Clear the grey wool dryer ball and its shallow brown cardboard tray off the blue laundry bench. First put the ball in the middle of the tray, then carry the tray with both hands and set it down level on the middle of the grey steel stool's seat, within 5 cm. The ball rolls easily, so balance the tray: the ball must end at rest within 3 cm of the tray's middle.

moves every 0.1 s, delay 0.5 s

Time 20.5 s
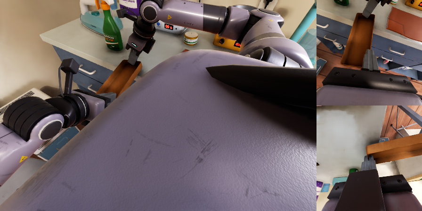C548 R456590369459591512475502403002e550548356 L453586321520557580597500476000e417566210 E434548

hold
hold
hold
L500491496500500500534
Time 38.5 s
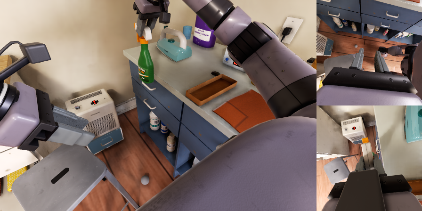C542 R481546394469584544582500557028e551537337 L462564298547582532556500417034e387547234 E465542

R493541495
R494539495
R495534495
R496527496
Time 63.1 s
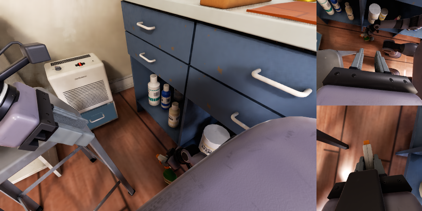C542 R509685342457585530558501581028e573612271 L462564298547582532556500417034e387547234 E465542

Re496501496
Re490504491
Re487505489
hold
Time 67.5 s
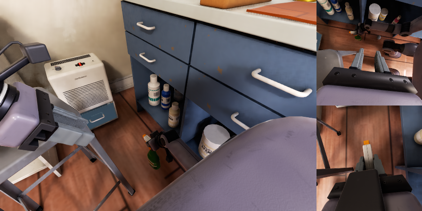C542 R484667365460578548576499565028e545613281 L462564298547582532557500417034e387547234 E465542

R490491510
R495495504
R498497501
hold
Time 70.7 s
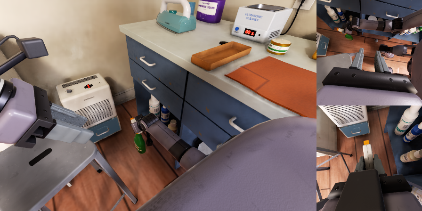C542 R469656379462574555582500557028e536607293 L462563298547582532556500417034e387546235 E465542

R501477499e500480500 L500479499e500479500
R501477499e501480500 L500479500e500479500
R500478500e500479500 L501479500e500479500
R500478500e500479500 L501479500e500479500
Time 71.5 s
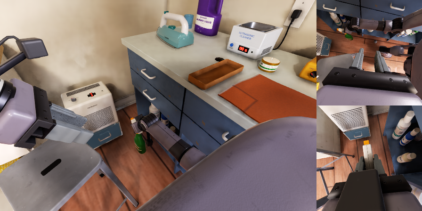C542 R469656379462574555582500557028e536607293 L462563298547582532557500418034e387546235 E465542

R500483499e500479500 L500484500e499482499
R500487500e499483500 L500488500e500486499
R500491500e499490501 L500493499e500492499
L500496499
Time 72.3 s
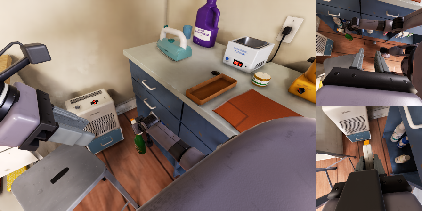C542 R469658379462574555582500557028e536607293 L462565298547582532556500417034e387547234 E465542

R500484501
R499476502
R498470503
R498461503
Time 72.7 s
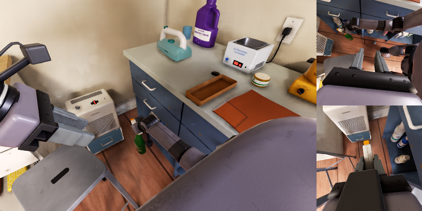C542 R469658379461574555582500557028e536607293 L462565298547582532557500417034e387547234 E465542

R498455504
R497450505
R496448505
R497448504500501500500
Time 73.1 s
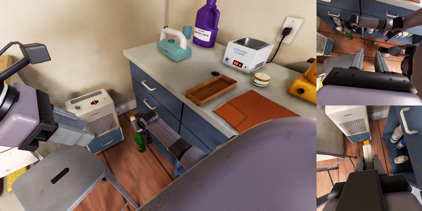C542 R469649380462574555582500557028e536607294 L462564298547582532556500417034e387547234 E465542

R497448504
R497449504500500500500
R496448504
R497449504
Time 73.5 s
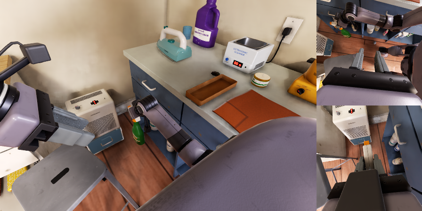C542 R468629381462574555582500557028e535605298 L462564298547582532556500417034e387547234 E465542

R497448504
R498448504
R500448504
R502449504
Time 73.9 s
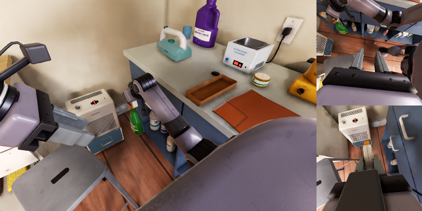C542 R466605384462574555582500557028e530599304 L462564298547582532556500417034e387547234 E465542

R503449504
R504449503
R505448503
R506448504
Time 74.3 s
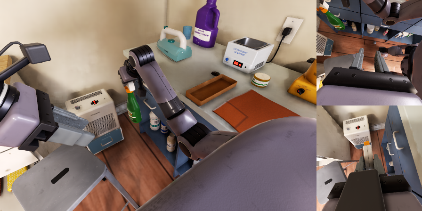C542 R466586385462574555582500557028e525589313 L462564298547582532556500417034e387547234 E465542

R507449505
R513452507
R522457511
R532470516
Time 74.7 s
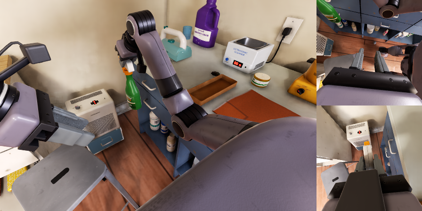C542 R468564387463574555582499557028e520577320 L462564298547582532556500417034e387547234 E465542

R539481520
R543491522
R545495523
R545498523
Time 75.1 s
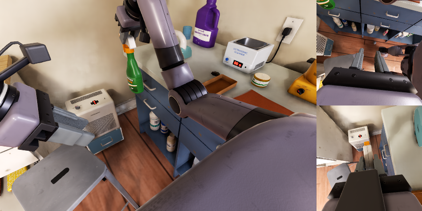C542 R473544390463575555583499556028e520562327 L462564298547582532556500417034e387547234 E465542

R545499522
R545499522
R544498522
R540499520
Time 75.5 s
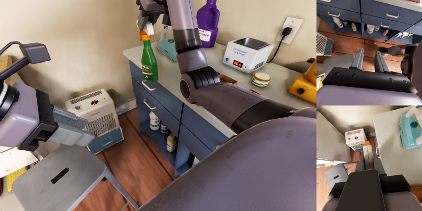C542 R491540400463574556583499556028e529558332 L462564298547582532556500417034e387547234 E465542

R535501516
R527504513
R522506510
R515507506
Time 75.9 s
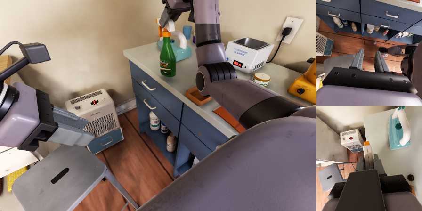C542 R511540410463574556583499556028e540555335 L462564298547582532556500417034e387547234 E465542

R510507503
R505504501
hold
hold
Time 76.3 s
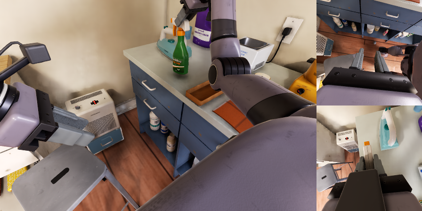C542 R523542416463574556583499556028e547553336 L462564298547582532557500417034e387547234 E465542

hold
hold
hold
R500497499
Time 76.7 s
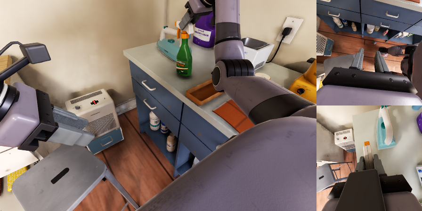C542 R526545417463574556583499556028e548555336 L462564298547582532556500417034e387547234 E465542

hold
hold
R500498499
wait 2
R498498502
R496499504
R494500507
R493501509
R494501508
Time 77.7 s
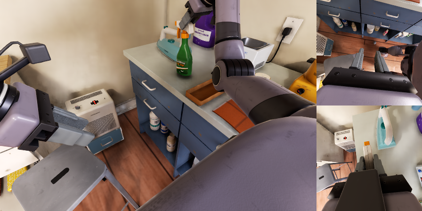C542 R526544417463574556583499556028e548554336 L462564298547582532556500417034e387547234 E465542

R496502504
R498502501
R500502500
R500503499
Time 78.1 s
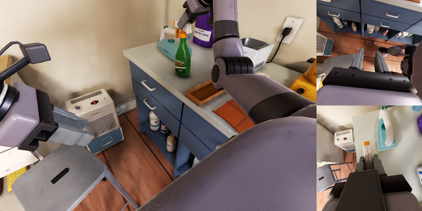C542 R524545421463574556583499556028e547552336 L462564298547582532556500417034e387547234 E465542

R501504498
R503505496499500500500
R505506493
R507507491
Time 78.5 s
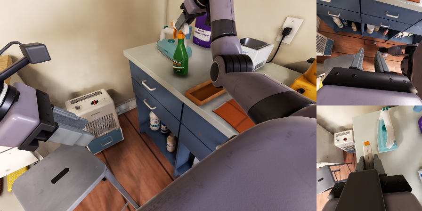C542 R523546422463574556583499556028e547552336 L462564298547582532556500417034e387547234 E465542

R507507491
R504506494
hold
hold
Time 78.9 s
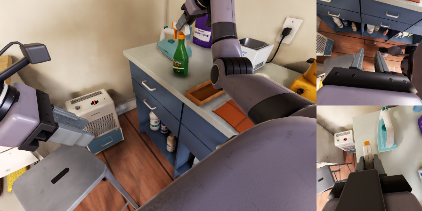C542 R524546420463574556583499556028e547554336 L462564298547582532556500417034e387547235 E465542

hold
R500502501
R500501501499499500532
R500501500
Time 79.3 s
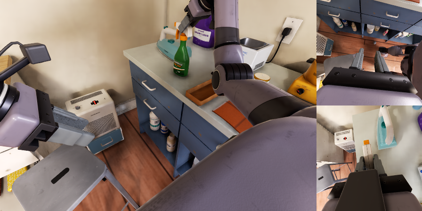C542 R526547418463574556583499556028e549557336 L462564298547582532556500417034e387547235 E465542

hold
hold
hold
hold
hold
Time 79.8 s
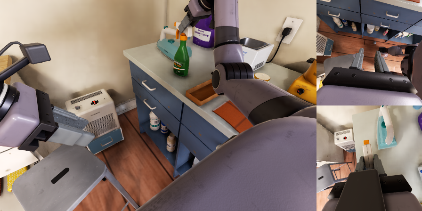C542 R526547418462574556582500557029e549557336 L462564298547582532557500417034e387547235 E465542

R504491494
R508481486
R505472477
R495471471
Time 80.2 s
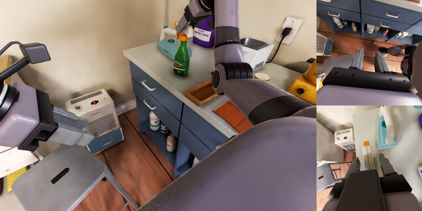C542 R526547418462574555582500557060e549557336 L462564298547582532556500417034e387547235 E465542

R475480472
R457492476
R447500480e467507494
R446504483500501500500
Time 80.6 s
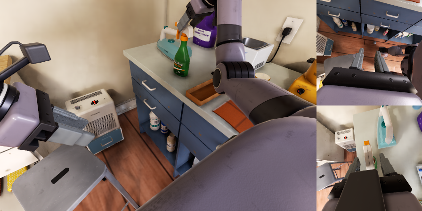C542 R528542413462574555582500557060e549555336 L462564298547582532556500417034e387547235 E465542

R447505485
R447505485
R447507485
R448510485500500500504
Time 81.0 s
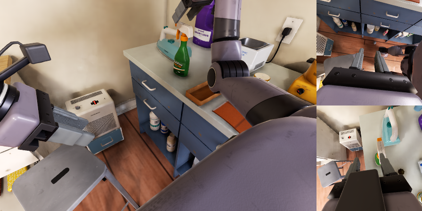C542 R515535402462574556582499557060e540556335 L462564298547582532556500417034e387547235 E465542

R452519486
R457528488501500500509
R466539491
R475547494501499501505
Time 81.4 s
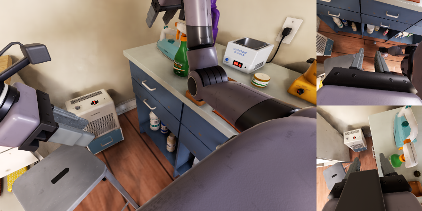C542 R492537395463574556583500556060e527559331 L462565298547582532556500417034e387547235 E465542

R484553497
R490554499501500501506
R491555499
R491554499501500501506
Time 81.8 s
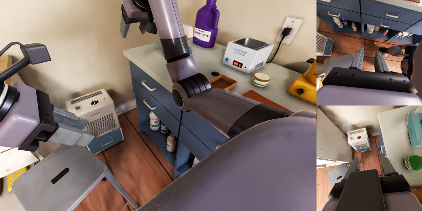C542 R472546390463574557583499556069e519566325 L462565298547582532557500417034e387547235 E465542

R492554499
R493555498500500501504
R494554497
R496555496501500500503
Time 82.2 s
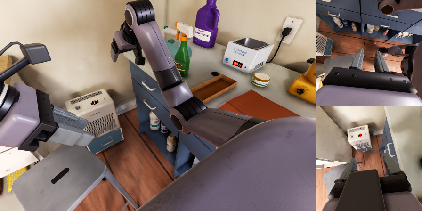C542 R465570389462573557583500556080e521581318 L462564298547582532556500417034e387547235 E465542

R500554495
R503555493
R506554491
R509554489
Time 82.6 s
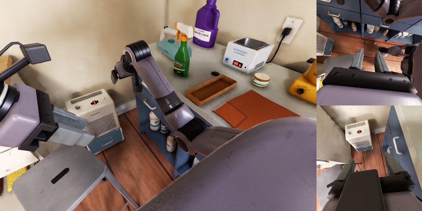C542 R462593388461572557583500556090e525593310 L462564298547582532557500417034e387547235 E465542

R512553488499500499500
R514553488
R514552488
R513553487499500500500
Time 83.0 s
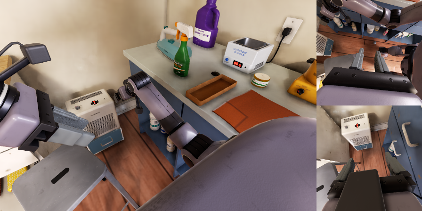C542 R462617385461571558583500556093e530601302 L462564298547582532556500417034e387547235 E465542

R513553487
R513553487499500499500
R514552487
R515552486499499498500
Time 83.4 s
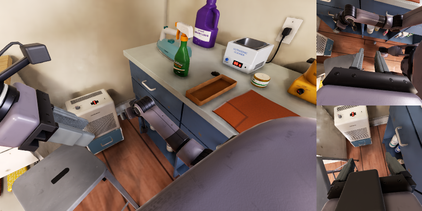C542 R467640380461572557583500556093e537607294 L462564298547582532556500417034e387547235 E465542

R518550485498498497500
R522548483498498496500
R526545480498497494500
R528543478498496493500
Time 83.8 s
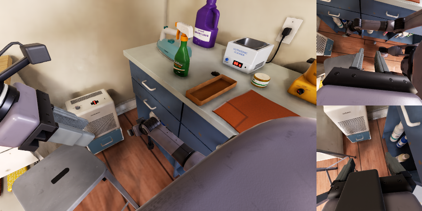C542 R472663375462573556583500556093e539610289 L462564298547582532557500417034e387547235 E465542

R532541477498495491500
R534538476498494490500
R532532478498494491500
R527527482498495492500
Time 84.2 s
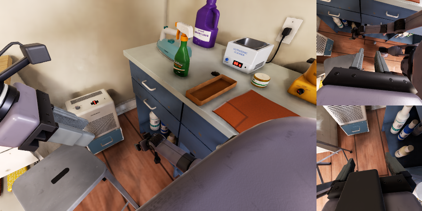C542 R481685368464576554581497558093e541610288 L462564298547582532557500417034e387547235 E465542

R520520486498497494500
R514513491499498495500
R508508495499499497500
hold
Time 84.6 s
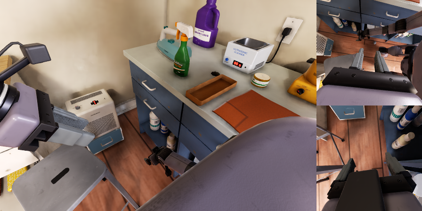C542 R494702358471582549575489565093e545611286 L462564298547582532556500417034e387547235 E465542

R500500500
hold
hold
R500502500e501503499 L500502500
